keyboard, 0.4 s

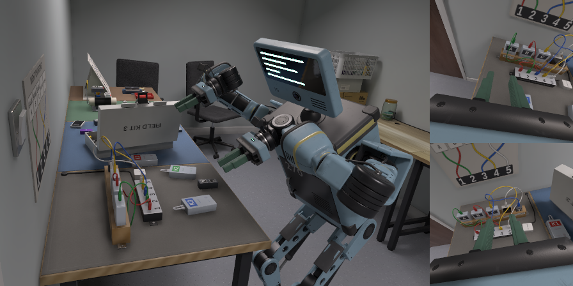R -93 311 1145, -81 50 -30, -35 -1 94, 30. L 67 402 891, -81 50 -30, -35 -1 94, 30. Base. Camera 630, 3 35 93, 100 -9 0

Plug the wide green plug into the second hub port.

esc
